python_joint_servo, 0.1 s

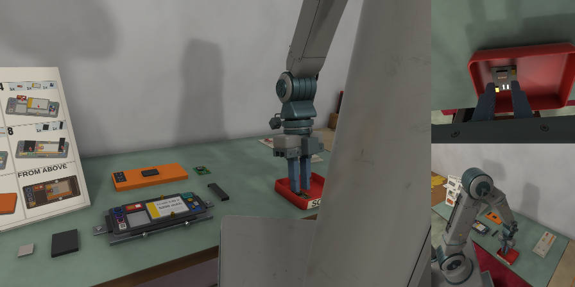R joints -11 26 -1 134 -8 35 -11, 361 37 32, -23 -13 -96, 49 -87 1, 21. Torso joints 482. Base. Camera -197 232 325, 94 1 -34, 3 -100 5
arm.servo_j([-0.195, 0.451, -0.009, 2.333, -0.146, 0.615, -0.190])
arm.gripper.move(0.021)
torso.move(0.482)
base.move(0.000, 0.000, 0.000)

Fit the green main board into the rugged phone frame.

arm.servo_j([-0.194, 0.405, -0.004, 2.328, -0.139, 0.667, -0.196])
